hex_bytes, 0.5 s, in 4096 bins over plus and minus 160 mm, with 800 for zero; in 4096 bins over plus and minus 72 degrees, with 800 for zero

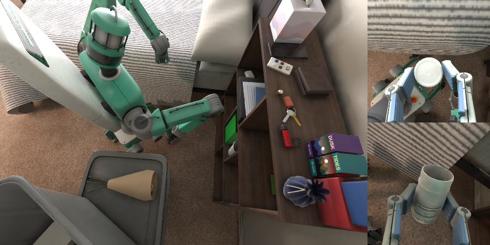R 3 1148 568, 4 51 86, 96 -27 11, 37. L -111 794 755, -5 93 37, 99 0 13, 43. Base. Camera 1582, 2 92 39, 100 -3 0

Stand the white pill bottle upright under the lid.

FF385E7B38EE9AB9B3C46800800800800800800B68800800800
